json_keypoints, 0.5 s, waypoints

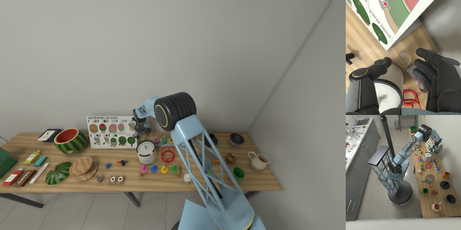R 520 725 139, 6 19 -98, 96 -29 0, 58, tips 0 -42 175, 30 39 178, 0 39 178, -30 39 178. Base. Head 22 41. Camera 18 235 933, 70 28 -66, 37 -93 0
{"arm": {"points": [512.7, 702.2, 256.9, 483.2, 736.5, 139.2, 557.3, 713.8, 139.5], "thumb": [0.0, -41.8, 175.5], "index": [30.3, 39.2, 177.8], "middle": [0.0, 39.0, 177.9], "ring": [-30.3, 38.9, 177.6]}, "base": [0.0, 0.0, 0.000], "head": [0.382, 0.721]}

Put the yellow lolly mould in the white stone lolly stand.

{"arm": {"points": [511.1, 703.0, 216.2, 484.2, 736.5, 98.5, 553.0, 715.5, 98.8], "thumb": [0.0, -39.5, 175.4], "index": [30.3, 37.1, 177.8], "middle": [0.0, 35.6, 177.9], "ring": [-30.3, 36.8, 177.6]}, "base": [0.1, 0.0, 0.000]}
